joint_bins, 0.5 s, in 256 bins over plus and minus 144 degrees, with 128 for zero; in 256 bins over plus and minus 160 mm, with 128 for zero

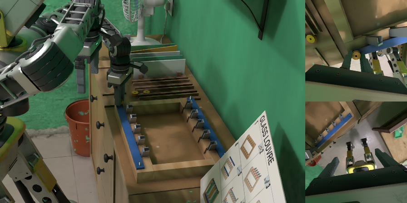R joints 125 21 -83 111 128 -95 94, 278 -24 326, 0 0 -100, 0 -100 0, 110. L joints 67 87 -80 135 -100 82 40, 285 318 70, 0 0 -100, -15 -99 0, 25. Torso joints 379. Base. Camera 638 -1161 941, -13 86 -50, 98 18 5

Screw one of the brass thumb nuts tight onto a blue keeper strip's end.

128 128 128 128 128 128 128 255 126 128 130 128 128 128 71 0 128 128 128 128
